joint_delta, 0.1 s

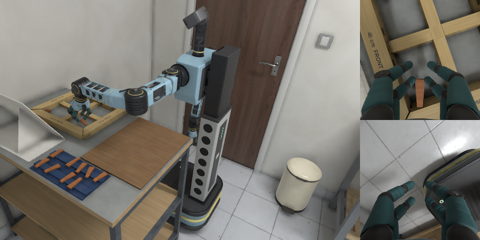R joints 22 32 -118 56 -162 20 131, 150 -281 373, 0 0 -100, -83 56 0, 20, tips 19 -18 131, 19 18 131, -19 18 131, -19 -18 131. L joints 91 96 -94 100 -84 66 -107, 453 494 897, 35 -12 -93, -32 -95 0, 27, tips 19 21 131, 19 -22 131, -19 -16 133, -19 17 133. Torso joints 633. Base. Camera -518 1255 1634, 39 -75 -53, -86 -50 8

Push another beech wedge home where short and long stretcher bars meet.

R500500500499500499500501t500500500i500500500m500500500r500500500 L479497482496500458493499i500501500m500514495r500487496 B500500500
